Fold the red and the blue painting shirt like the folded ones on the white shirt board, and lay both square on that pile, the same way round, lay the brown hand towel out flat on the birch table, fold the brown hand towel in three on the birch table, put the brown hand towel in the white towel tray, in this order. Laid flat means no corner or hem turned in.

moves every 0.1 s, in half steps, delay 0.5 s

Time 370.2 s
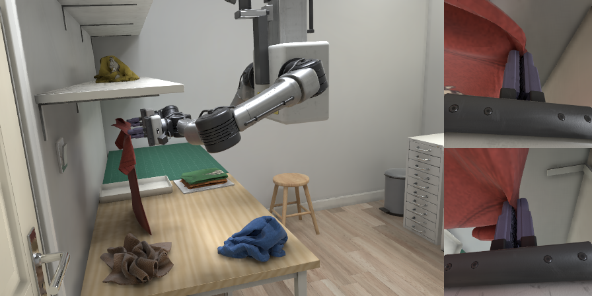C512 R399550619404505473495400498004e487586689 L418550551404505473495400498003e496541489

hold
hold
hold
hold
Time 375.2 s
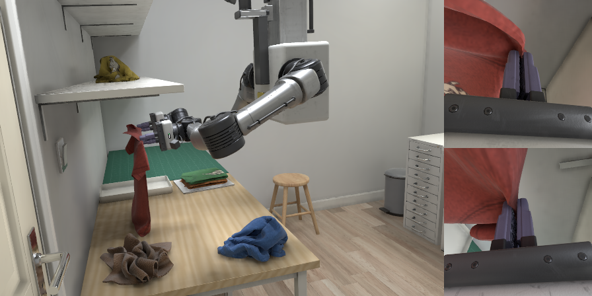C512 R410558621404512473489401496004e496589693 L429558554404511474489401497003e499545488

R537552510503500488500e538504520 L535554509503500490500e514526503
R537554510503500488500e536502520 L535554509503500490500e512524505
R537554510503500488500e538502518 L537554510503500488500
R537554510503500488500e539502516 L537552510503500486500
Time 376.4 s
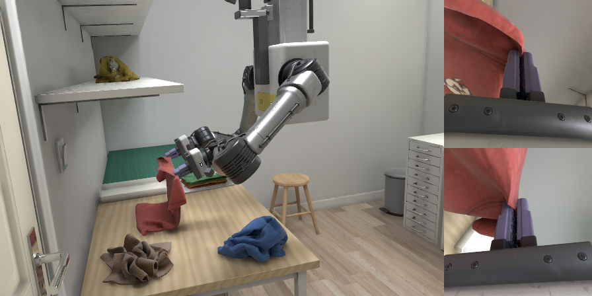C512 R436592628411538476464407489004e523592705 L454592560410537475464407490003e508564491

R545546514503500488500e535492513 L545548512503500488500
R545546514503500486500e535492513 L545546512503500488500
R547544513503500486500e535490511 L547544515503500486500
R547544513503502488500e533488511 L547544513503500486500
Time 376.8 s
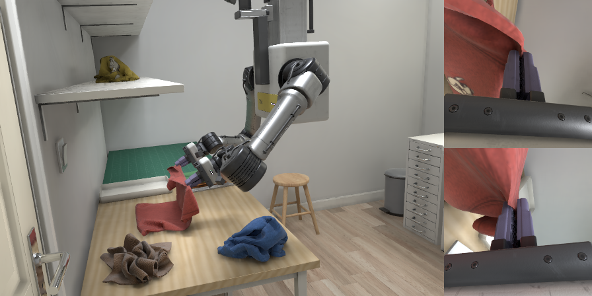C512 R445603630414546476456411487004e531591708 L464603563414545476456411488003e513570493

R549544515503502488500 L549542513503500488500
R549542515505500488500 L549540513505500488500
R551540515505500488500 L549540515505500488500
R551538513503500486500 L551540513503500486500
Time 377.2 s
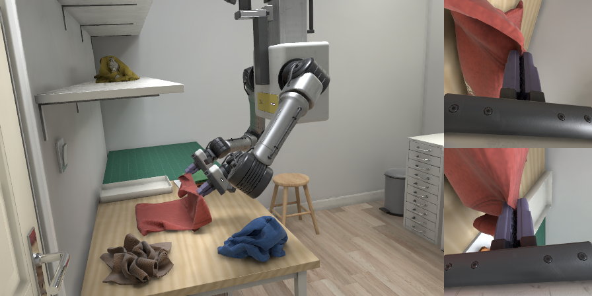C512 R456613633419554478448416485004e540590711 L474613565418553478449415486003e517576495

R551536513503500486500e523484514 L553536515503500486500
R553534515504500484500e519484516 L553534515503500486500
R553534517504500484500e523484514 L553534515504500484500
R555534515503500486500e525484512 L553534515504500484500
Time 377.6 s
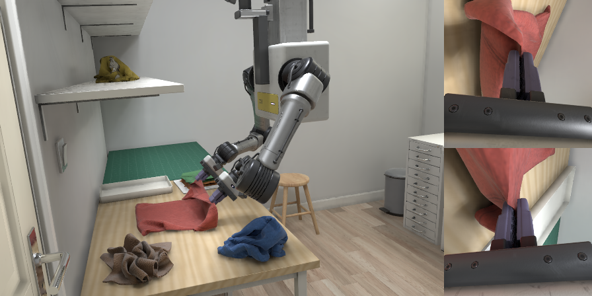C512 R466622636424562480441421483004e547587713 L485623569424561479441421484003e523581497

R551530515505500486500 L551530515503500486500
R545524514505500486500 L547526513503500488500e517514510
R535518509503500490500 L535518509503500490500
R525514507501500494500 L523512506503500492500
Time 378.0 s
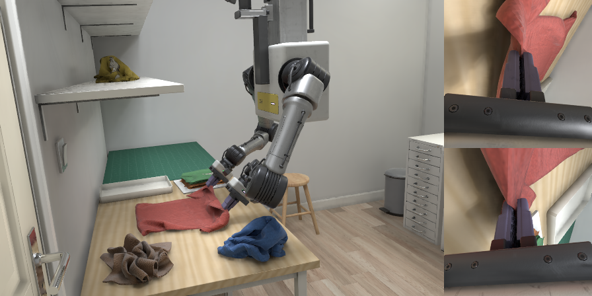C512 R478630639431570481433428481004e554584716 L496631572430569481433428482003e528586500

R514508503500500496500 L514506503
hold
hold
hold
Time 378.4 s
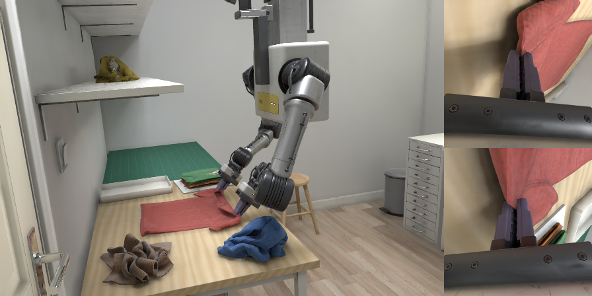C512 R489637643438577484426436479004e558581718 L507638575438577483426436480003e533590502

hold
hold
hold
hold
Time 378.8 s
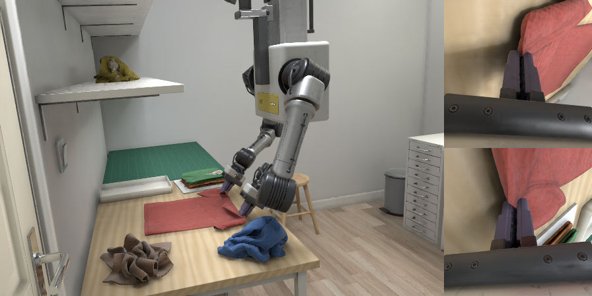C512 R493639644441579484424439479004e560580718 L511639576441579484424438479003e535591502

hold
hold
hold
hold
hold
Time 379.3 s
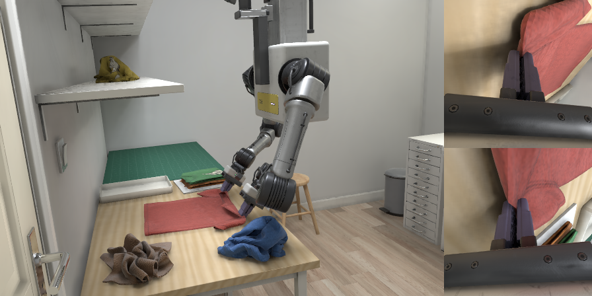C512 R492639644441579484424439479004e560580718 L511639576441579484424438479003e535591502

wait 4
R502498500500500502510 L502498500500498502510
R502496500500500504505 L504496500500498504506
R504494502497500506500 L506494501497500506500
R504494502497500506508 L504492500497500506509
R502494500499500506500 L504492502499500506500
R502494500500500504518 L504494500500500504511
R504494500498500504500 L504494498498500504500
R504494500497500506528 L504494500497500506521
R504492502499500506500 L504492502497500506500
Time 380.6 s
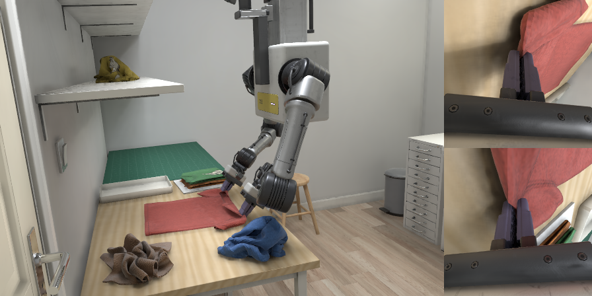C512 R493638644439577483426436479004e562579718 L511638576438577483426436479003e535591503

R504494500499500506500 L504494500497500506500
R502496500 L502496500
hold
hold
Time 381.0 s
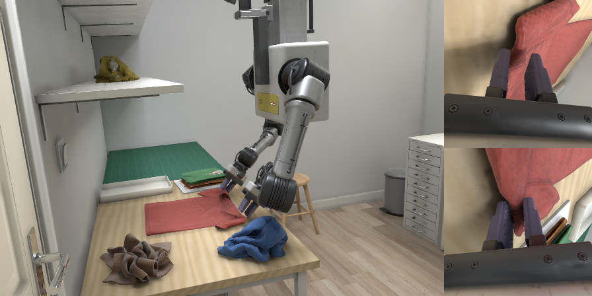C512 R494637644436575483428434480021e564578718 L512637576436575482428433480022e536592503

hold
R508496503500500498500e497492508 L508496503500500498500
R520492506500500496503e501486514 L520492506502500496503
R527486509501500494500 L529486509503500494500
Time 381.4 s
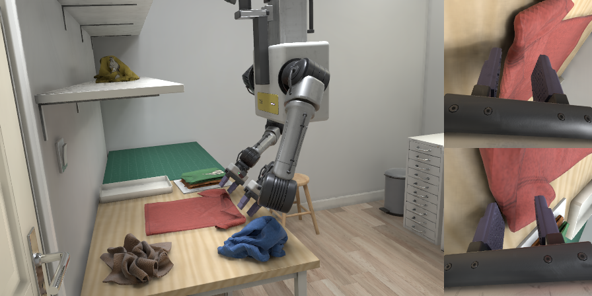C512 R494635644433572482431431481040e567577718 L513636576433572481431430481040e536592504

R531482509501500492504 L531482509503500490504
R522476506503500486500 L522476506503500486500e500500500
R510474503506500482500 L510474503504500482500e492494495
R500472500506500480500 L500472500506500480500
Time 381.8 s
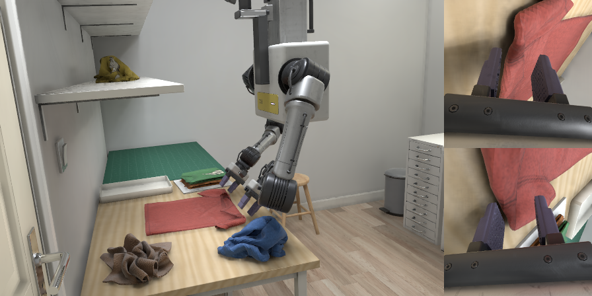C512 R495635644434573482430431481040e567577719 L514635576434572481430431481040e536592504

R502472500506500478500 L500472500506500478500
R500472500506500477500 L502470500506500477500
R498474500506500478500e457512504 L498470500506500477500
R496484498503500486500e472508503 L492472497506500480500
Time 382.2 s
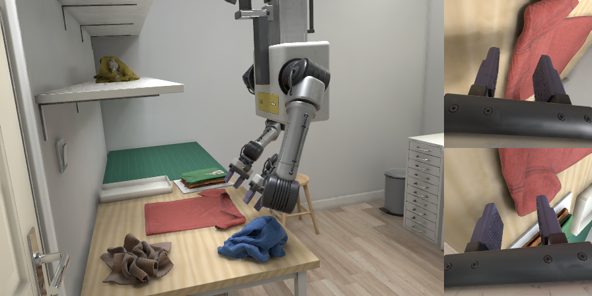C512 R501630646440578483424438479044e567573722 L520630578440578483424438479044e538593505

L490474497506500484500
L496484500503500490500
hold
hold
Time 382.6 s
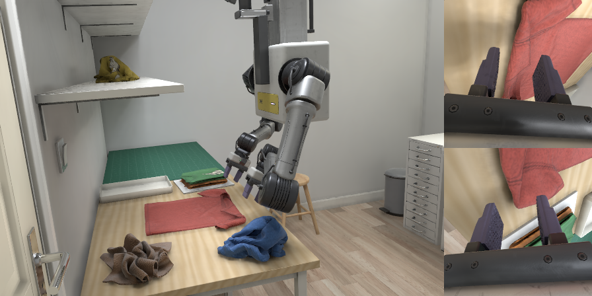C512 R501624646454588487415452477044e560573724 L520624578455588487415453476044e536592503

L500500500500500500500
R500500500 B500500501
B500496507
B500490518
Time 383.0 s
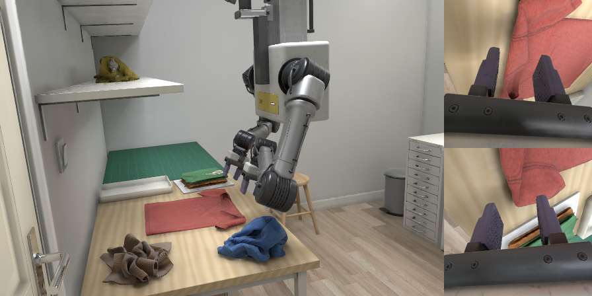C512 R501623646458590488413456476044e557575724 L519619578464593490411462475044e535590502

B500482532
B499475544
B498469554
B497465563
B495463569
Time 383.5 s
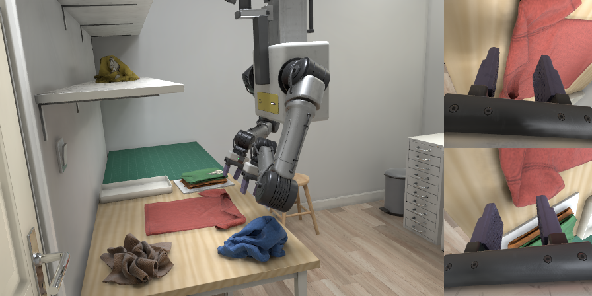C512 R500623645458590488414456476044e555574725 L519619578464593490411462474044e536590502

B493462573
B491461574
B488463573
B487467569
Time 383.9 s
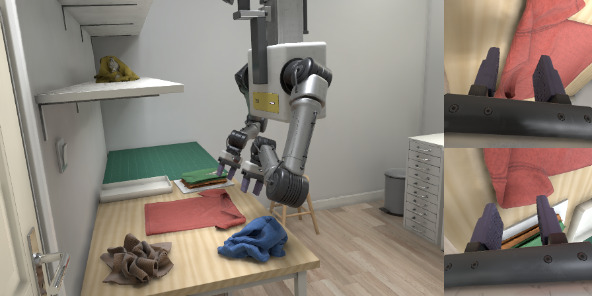C512 R493623647459590482417456465044e537575733 L520619582465593485415462463044e546590509

B488472564
B488476556
B489481546
B492487534
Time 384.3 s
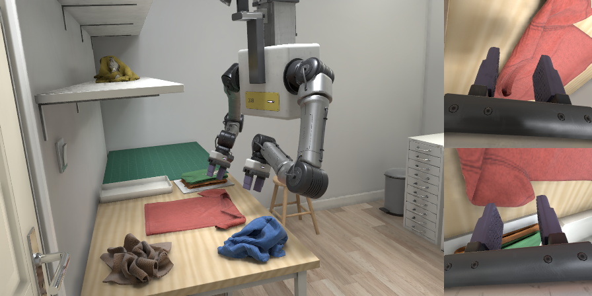C512 R482623648464590474427456448044e507575742 L522619591469593478425462446044e564590525

B495492521
hold
hold
hold
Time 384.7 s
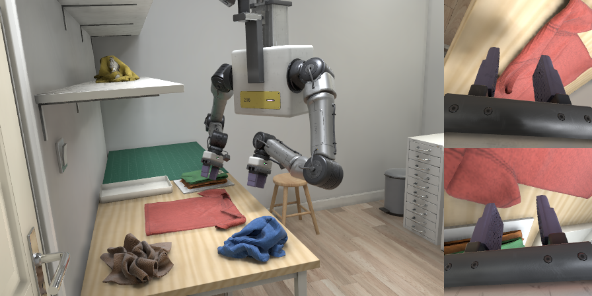C512 R476623648470590467439456434044e482575744 L527619599474593472437462432044e581590543

hold
hold
R495498493502496498500 L496500502502496500500
R487496487506492497500 L494502501504492498505
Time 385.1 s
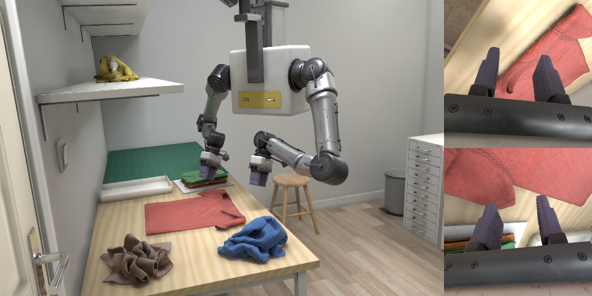C512 R474623647472590465444456430044e474574743 L529619602476593471442462428044e587590550

R478494476510486497500 L490502503504488498500
R473494469513482495500 L485502505506484499510
R469494463515480493500 L485502507508482499500
R468494457517478494500 L483502506508480499512
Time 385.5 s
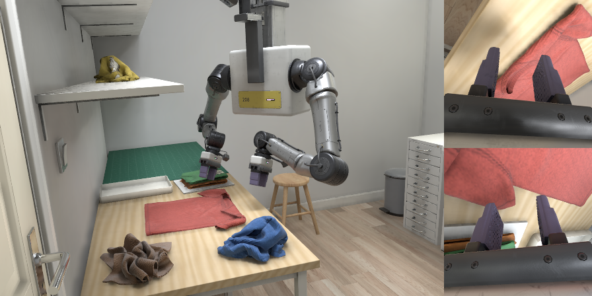C512 R474623647472590465444456430044e474574743 L529619602476593471442462428044e586590550

R469494451517476494500e445524428 L483504506508478499500
R467494451517476494500 L483504506510478499504
R467494451519478494500 L483502506510480499500
R471496447519478494500 L483504506508480497505
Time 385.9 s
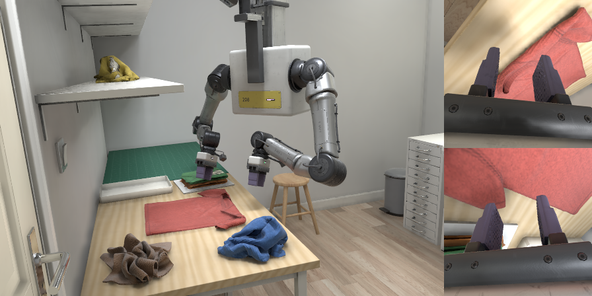C512 R470622642478593469450462422044e466578737 L527620603480594472448466422046e585592552

R471496445517476494500 L483504506508478497500
R469498443517476494500 L483502506508478499504
R469498443517478494500 L481502508508480499500
R472498441517478494500 L483504506508480499504
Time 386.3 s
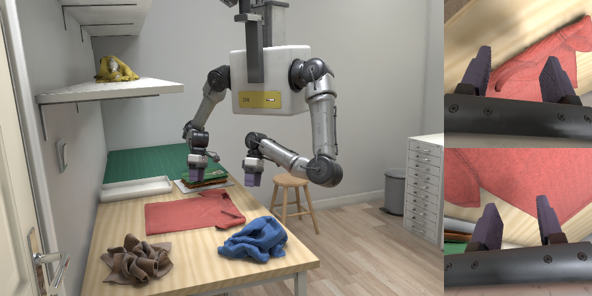C512 R463620632487597478463475410044e455583722 L523621604485596476462472412062e584595557

R470500439513478495500 L483504508510478499500
R470500437506480497500 L483502508510478499505
R470500433504480498500e479494430 L481502508508480499500
R473502429502480500497e481490428 L481502508508480499504
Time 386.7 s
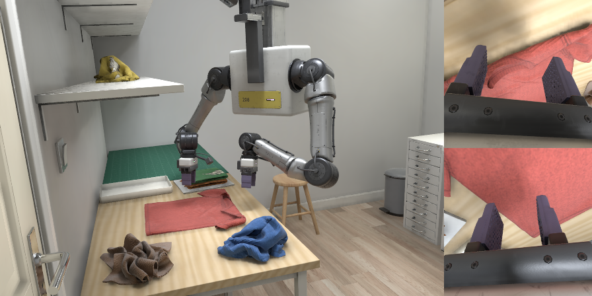C512 R456620620495599490479490403044e447587704 L519621606490598480476479405071e583598563

R473502423500482500500 L483504506508478499500
R474504421498482500500 L483504506510478499504
R476506419498482500500 L483502506510480499500
R476506417498482500497 L481502506508480499504
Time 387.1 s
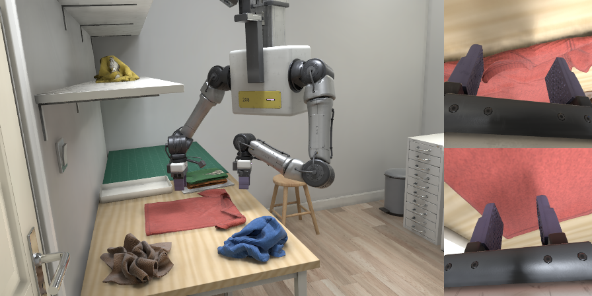C512 R449620606500600500495500400044e442588687 L515622607494599486492486401080e581600568

R478504419500482502500 L483502506508480499500
R481504428500484502500 L485502507506484499500
R487504445498488500500 L489502507506488499500
R490504461498492500500 L492502503504490498500
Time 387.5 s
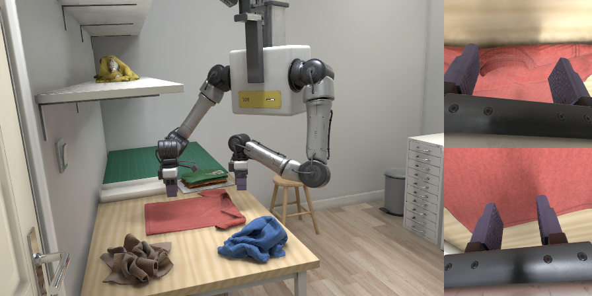C512 R443620590500600501510501400044e439586670 L511623609497600492508492401088e580602574

R494502481
hold
R500500500
L500500502
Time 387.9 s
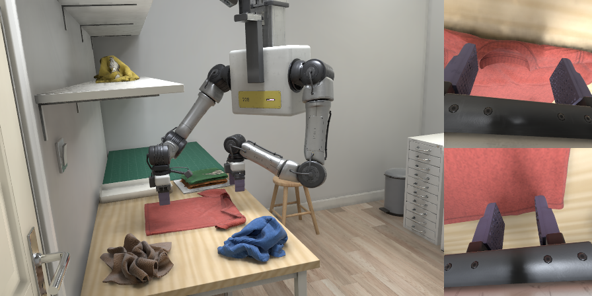C512 R438621572500600501523501403041e439583654 L508623610499600498522498402092e578603578

L498500500
L486500499
L470500495
L454504494
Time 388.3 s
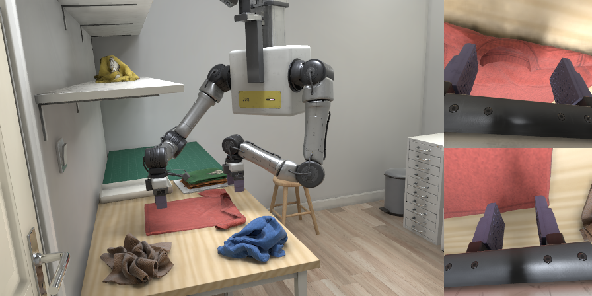C512 R437622567500600500527500404041e440581649 L507623611500600500526500404092e578603580

L445508491e454490496
L439512490
L437518488
L441524490
L447526491
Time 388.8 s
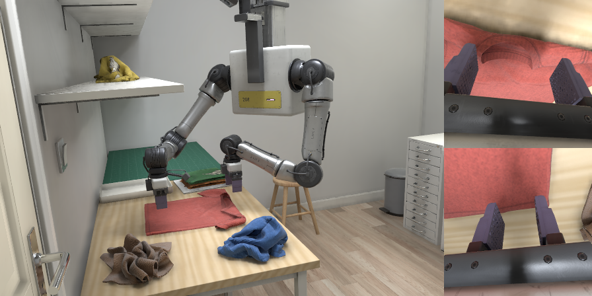C512 R437622567500600500527500404041e440581649 L504624611500600500526500404092e575603580

L453530489
L461534488
L467540491
L475544493
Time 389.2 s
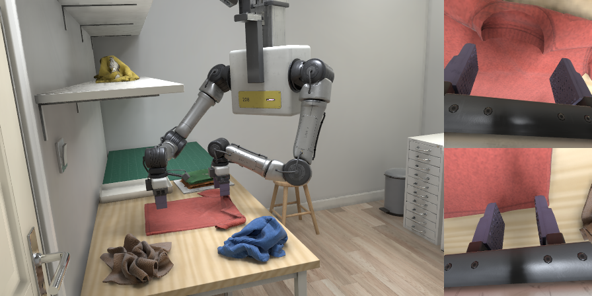C512 R437622567500600500526500404041e440581649 L490626608500600500526500404092e564601580

L482538496
L490528497
L496516498
hold
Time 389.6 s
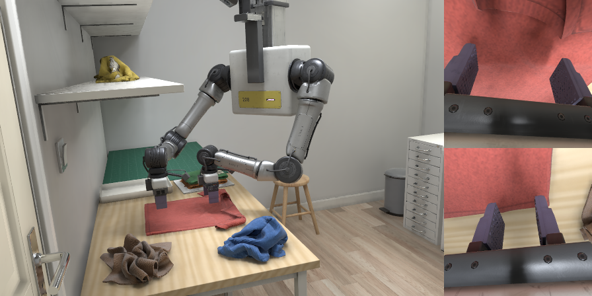C512 R437622567500600500526500404041e440581649 L480633606500600500526500404092e557598581

L500500500
hold
hold
L506502501502498500500
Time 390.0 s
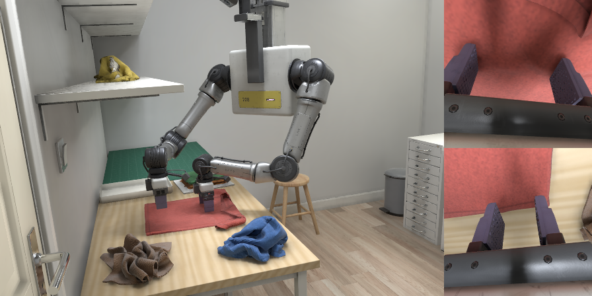C512 R437622567500600500526500404041e440581649 L476641605500600500526500404092e554598583

L512502503
L518502504
L522502506
L525502507
L529500509
L531500509
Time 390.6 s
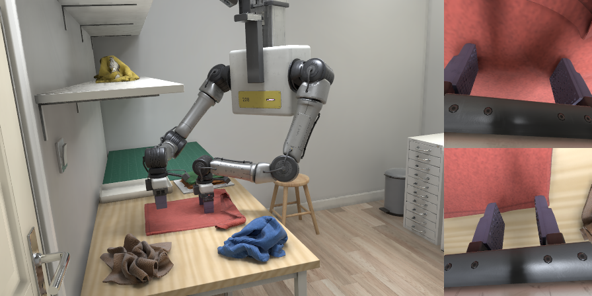C512 R437622567500600500526500404041e440581649 L476642605500600500527500404092e554598583

L529500509
L529500509
L531500509
L529500509
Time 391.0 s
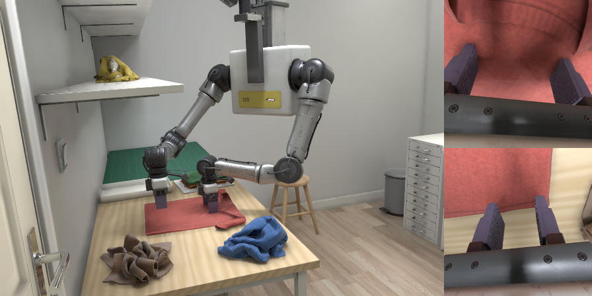C512 R437622567500600500526500404041e440581649 L480643606500600501527501404092e559599583

L529500509
L529500509
L529502509
L527502507
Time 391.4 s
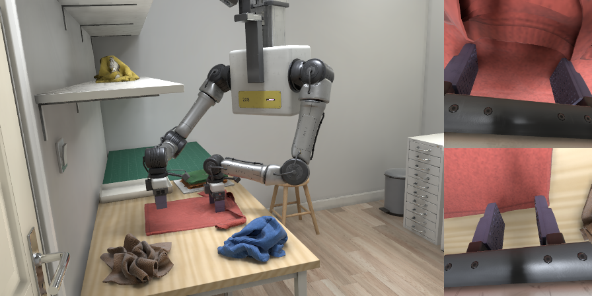C512 R437622567500600500526500404041e440581649 L487643608500600501527501404092e565601583

L525500507e519502494
L520500506
L514500503
hold
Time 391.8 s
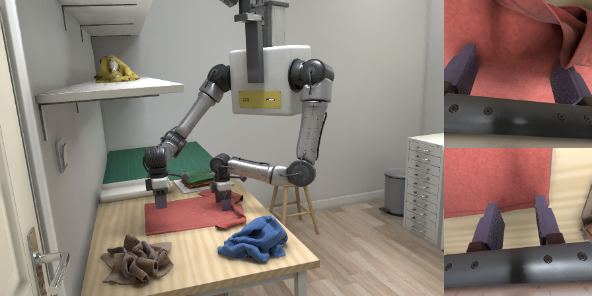C512 R437622567500600500526500404041e440581649 L494642610500600501527501404092e571603583

hold
hold
hold
hold
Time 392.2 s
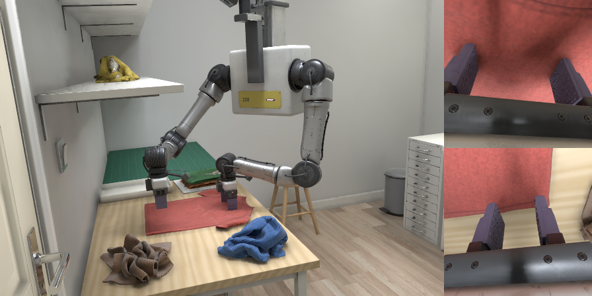C512 R437622567500600500526500404041e440581649 L499643611500600501527501404092e575603582

L504488496
L507474491
L512462483
L516456475498500500500
L517458470
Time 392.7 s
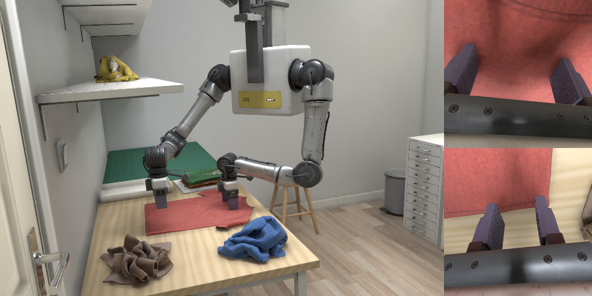C512 R437622567500600500526500404041e440581649 L500643612500600501527501404092e576604582

L518466464500502500494
L518474456
L519478450500500498489
L519482446
